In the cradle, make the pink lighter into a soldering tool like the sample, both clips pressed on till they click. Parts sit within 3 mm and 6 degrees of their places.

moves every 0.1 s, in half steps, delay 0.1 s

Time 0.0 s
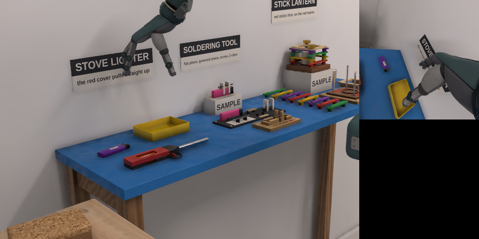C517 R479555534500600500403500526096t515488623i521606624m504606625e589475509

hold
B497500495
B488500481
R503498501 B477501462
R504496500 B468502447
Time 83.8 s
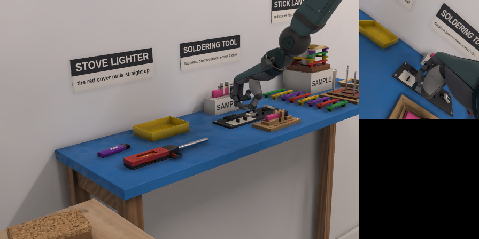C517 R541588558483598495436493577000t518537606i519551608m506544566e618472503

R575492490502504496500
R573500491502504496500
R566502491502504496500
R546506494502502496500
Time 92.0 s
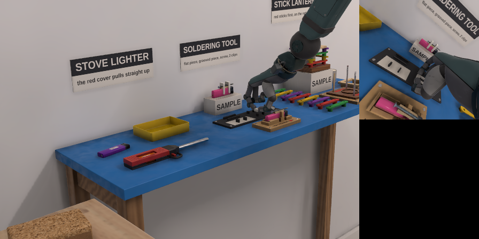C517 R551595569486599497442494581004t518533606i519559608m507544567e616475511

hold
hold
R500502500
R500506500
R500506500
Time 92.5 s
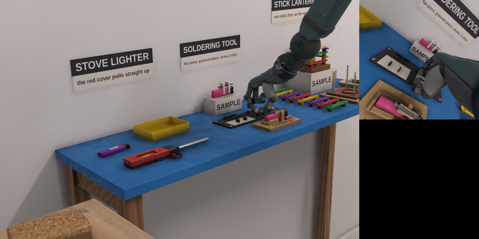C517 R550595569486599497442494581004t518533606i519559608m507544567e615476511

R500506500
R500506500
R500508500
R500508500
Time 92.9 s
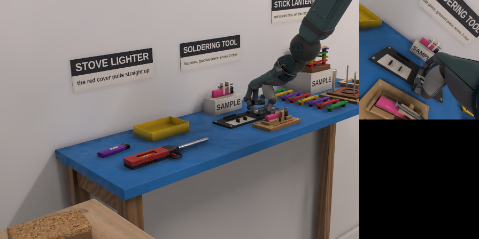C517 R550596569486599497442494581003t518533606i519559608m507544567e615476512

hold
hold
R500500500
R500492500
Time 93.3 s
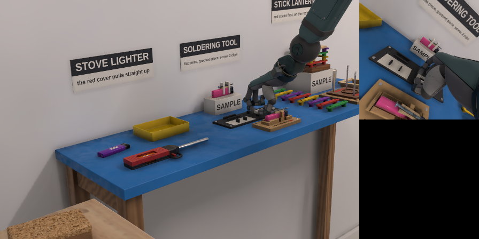C517 R550596569486599497442494581003t518533606i519559608m507544567e615476512

R500474500
R498456494498500501500
R489458464497502507500
R479472430493502512500
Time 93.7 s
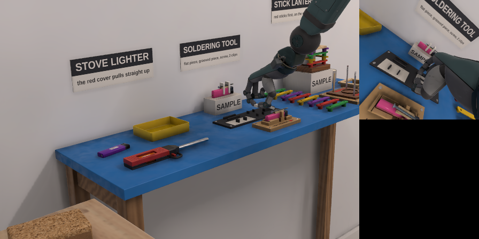C517 R550589566484599496443494582003t518533606i519559608m507544567e619473507

R471486410491500513500
R468496402491498515500
R467502400489498516500
R469512406488498515500
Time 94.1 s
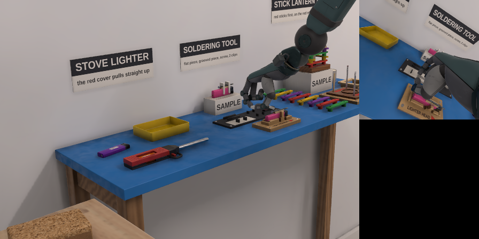C517 R543587546474596489443494582003t518533606i519559608m507544567e620470499

R481542436491498508500
R492566472
R500554493
R506528501
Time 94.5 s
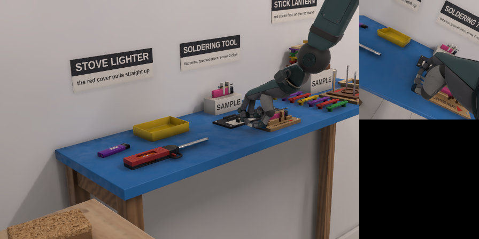C517 R541598538471594485442495581003t518533606i519559608m507544567e612474501

R508510505502500499500
hold
R501500502
hold
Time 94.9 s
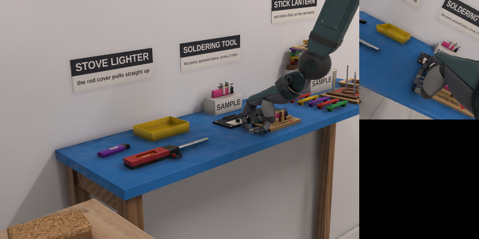C517 R542599538471595485442495581003t518533606i519559608m507544567e612474502

hold
hold
R501498502
R503496501
R503492501
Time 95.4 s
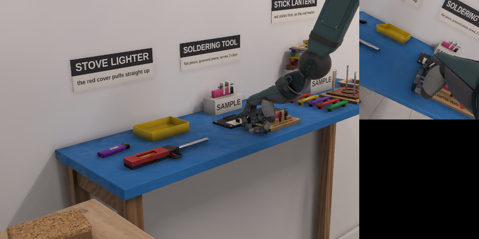C517 R542599538471595485442495581004t518533606i519559608m507544567e612474502

R504490502
R504490502
R505490504502500499500
R508490505
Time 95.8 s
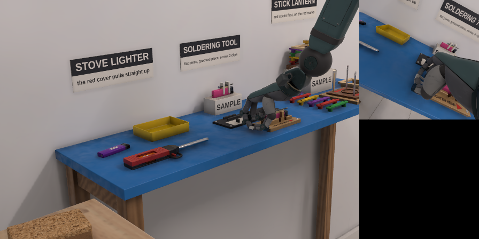C517 R543597539471595486442495582003t518533606i519559608m507544567e614473501

R507492503
R504496502499500498500
R504498502
hold
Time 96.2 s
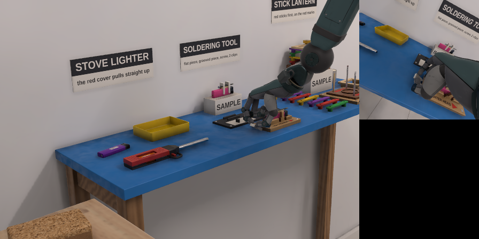C517 R544595539472595486442495582003t518533606i519559608m507544567e615472501

hold
Rt500501499i500497499
Rt500503501i500496501m500500508
Rt500504501
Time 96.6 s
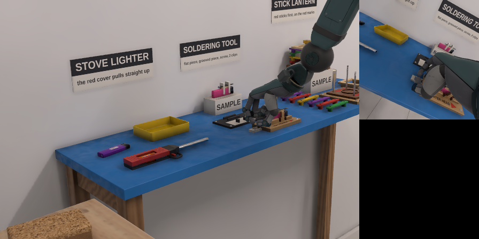C517 R544595540472595486442495582000t518535605i519555607m507544567e615472501

Ri500497501
Rt499491501i498513500
hold
hold
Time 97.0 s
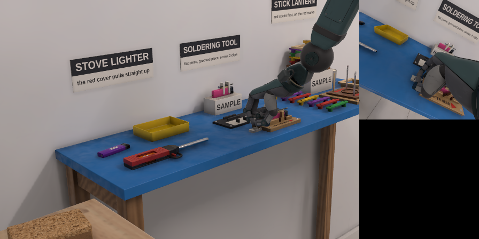C517 R544595540472595486442495582003t517533607i518559608m507544575e615472501

Rt500497500
hold
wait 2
R498500501502498499500
R497500499503494498500
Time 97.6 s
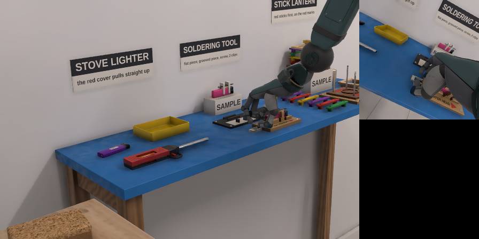C517 R544595540472595486442495581012t517528607i517566608m507544575e615472501

R493502497504490495500
R490504495506486491500
R487508494508482490500
R487512494506484491500
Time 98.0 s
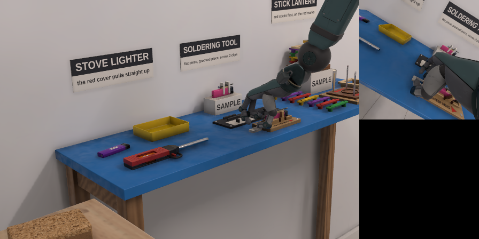C517 R543596539478597488435494576012t517528607i517566608m507544575e614473501

R493516497504492495500
R499516498
R500510500
R500504500500500500500
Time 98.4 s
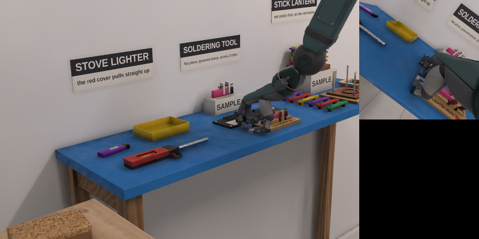C517 R542599538482598490431495572012t517528606i517566608m507544575e611474502

hold
Rt500499500
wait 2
Rt501504501i501495500
hold
